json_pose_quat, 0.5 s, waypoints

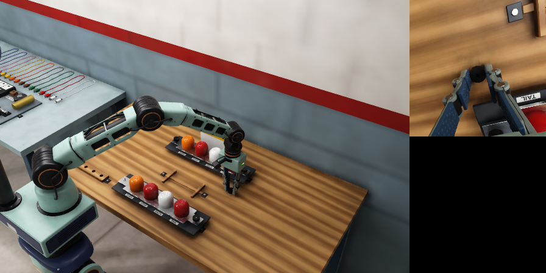R 574 -353 28, 0 0 -100, 1 100 0, 27. Base. Camera -475 -1001 1190, 65 48 -59, 59 -81 -1
{"arm": {"position": [0.574, -0.353, 0.028], "rotation": [0.000, 0.003, 1.000, 0.001], "gripper": 0.027}, "base": [0.000, 0.000, 0.000]}

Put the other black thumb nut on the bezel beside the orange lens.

{"arm": {"position": [0.570, -0.347, 0.045], "rotation": [0.000, -0.030, 1.000, 0.001], "gripper": 0.020}}
